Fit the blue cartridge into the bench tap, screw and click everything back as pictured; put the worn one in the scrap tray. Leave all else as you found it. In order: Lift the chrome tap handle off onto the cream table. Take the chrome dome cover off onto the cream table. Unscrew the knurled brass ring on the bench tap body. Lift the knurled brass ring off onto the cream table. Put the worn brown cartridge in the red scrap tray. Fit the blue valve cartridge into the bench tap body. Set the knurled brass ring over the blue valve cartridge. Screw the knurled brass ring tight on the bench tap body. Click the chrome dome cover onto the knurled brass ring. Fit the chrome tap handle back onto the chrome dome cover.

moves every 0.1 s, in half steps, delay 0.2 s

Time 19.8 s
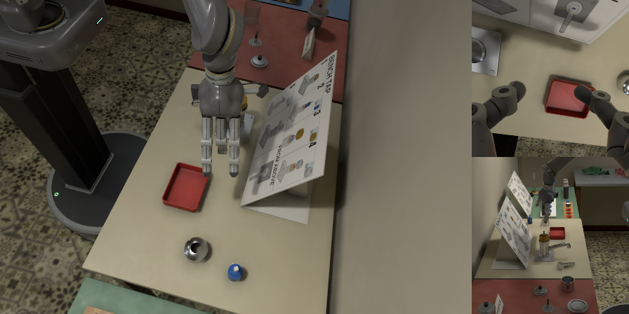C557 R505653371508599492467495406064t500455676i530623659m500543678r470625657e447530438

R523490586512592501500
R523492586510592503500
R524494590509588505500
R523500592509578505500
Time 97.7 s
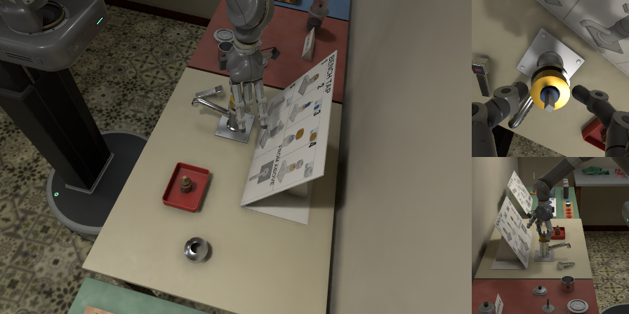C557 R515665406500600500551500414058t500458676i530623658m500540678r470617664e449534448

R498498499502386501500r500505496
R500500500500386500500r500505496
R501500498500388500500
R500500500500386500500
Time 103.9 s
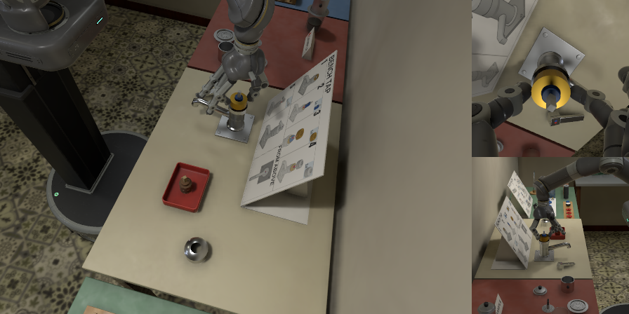C557 R515664406500600500403500475051t500463675i530595676m500536678r470608670e454551471

R499448496500498500500i500519488m500503500r500512490
R498444487500496500500t500496501i500515489m500503500
R490460462500482500500t500494501i500510492m500506500r500509493
R482480432498464499500r500508493
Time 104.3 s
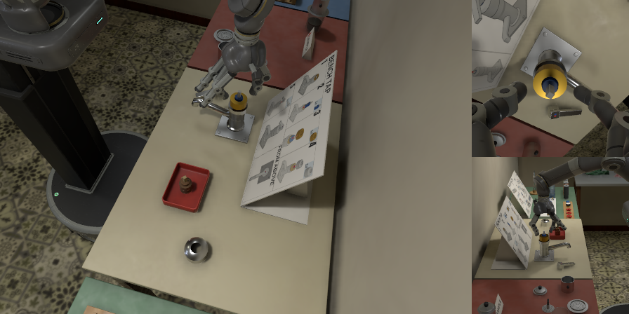C557 R514653405500600500404500474064t500455675i530618663m500542678r470615665e451545470

R479494415495440496500t500496500i500503497
R476500410493418496500i500502498
R475504412490410497500r500503497
R477508412490408497500
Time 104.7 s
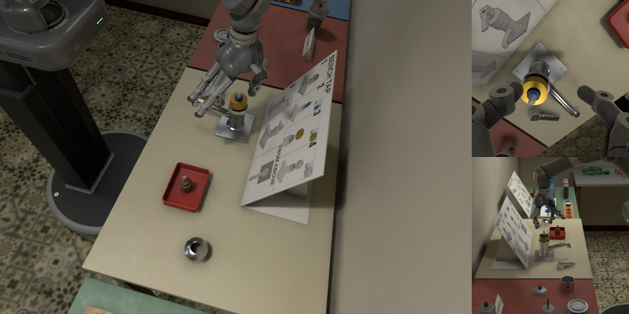C557 R511651390502600497419500441073t500451676i530623658m500547678r470619662e450537456

R479512415488408499500r500506494
R477512414485408500500
R476514416485408502500e490482426
R476516416485408502500e488486426
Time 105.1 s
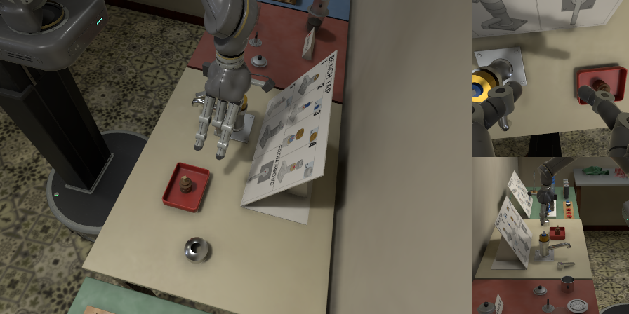C557 R505653368508599492487493401075t500450676i530624657m500548678r470618663e448531438

R477516414484410504500
R475518414482410505500
R476518416480410505500
R478520417480410505500
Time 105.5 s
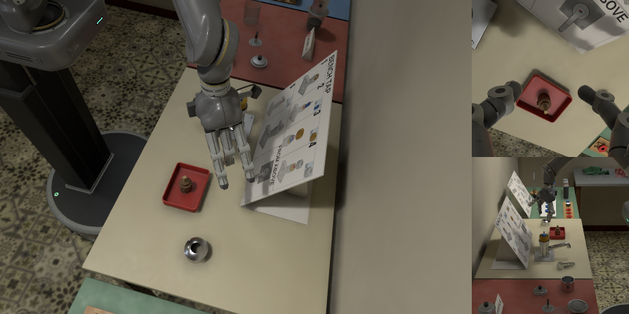C557 R501657351511599488547484413075t500450676i530624657m500548678r470619662e445528421

R478522417479410508500
R478524417478412510500
R478526419476412510500r500503497
R476528418476412510500
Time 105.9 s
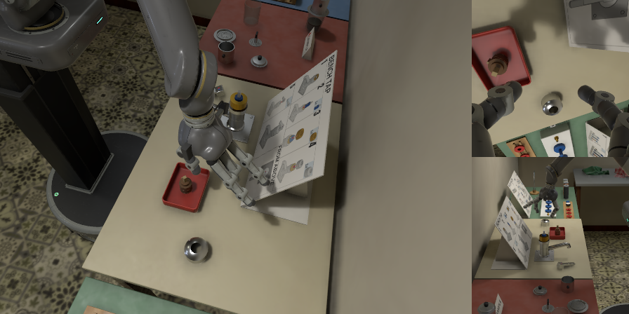C557 R495662330517597482595479476075t500450676i530624657m500548678r470619662e440529402

R476530416476412512500r500506495
R478536419473416513500
R480544424478434510500r500508493
R483550435486456506500r500503497
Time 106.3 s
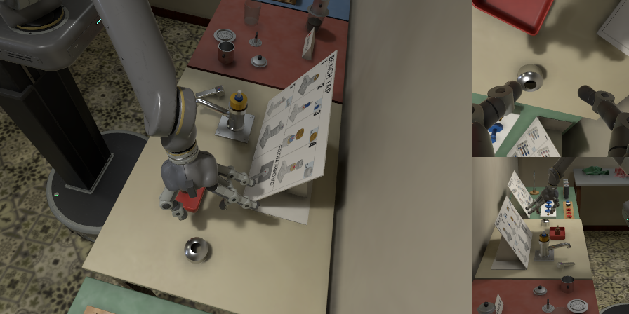C557 R490669311522595476589491545075t500450676i530624657m500548678r470622660e433534383

R489548459493476502500
R496540486
R500522500498500499500
hold
